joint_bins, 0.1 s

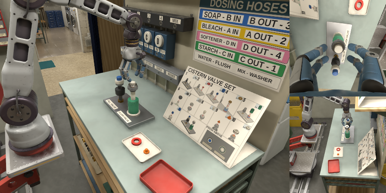R joints 7 13 102 0 66 166, 780 -58 240, 0 -1 -100, -99 -14 0, 52, tips 18 -34 147, 18 34 147, -18 34 147, -18 -34 147. Torso joints 386. Camera 350 -830 621, 47 73 -49, 84 -54 0

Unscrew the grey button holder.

128 129 131 128 125 128 106 128 128 128 128 128 128 128 128 128 128 128 128 128
